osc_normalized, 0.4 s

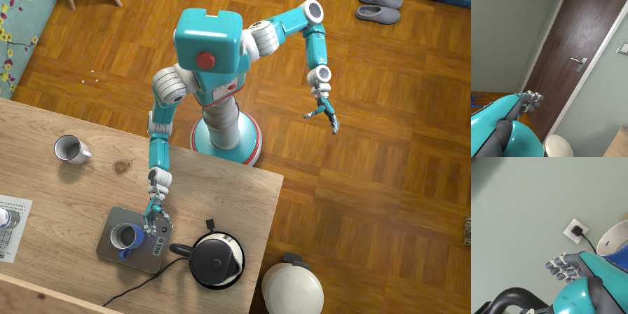R 376 -370 171, 92 18 34, 20 -98 -2, 50, tips 10 1 82, 14 60 83, 3 61 83, -8 61 80, -18 62 71. L 334 202 133, 49 -85 -17, -87 -50 0, 63, tips 10 20 75, 13 -82 75, 2 -81 76, -9 -82 73, -19 -79 59. Camera 539 -181 1187, -23 10 -97, 48 87 -3

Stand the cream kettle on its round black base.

[-0.217, 0.012, 0.110, -0.069, 0.172, 0.198, -0.58, 0.000, 0.000, 0.000, 0.000, 0.000, 0.000, 0.000, 0.000, 0.000, 0.000, 0.000, 0.000, 0.000, 0.000, 0.000, -0.002, -0.001, 0.001, 0.000, 0.000, 0.000, -1.00, 0.000, 0.000, 0.000, 0.000, 0.000, 0.000, 0.000, 0.000, 0.000, 0.000, 0.000, 0.000, 0.000, 0.000, 0.000]
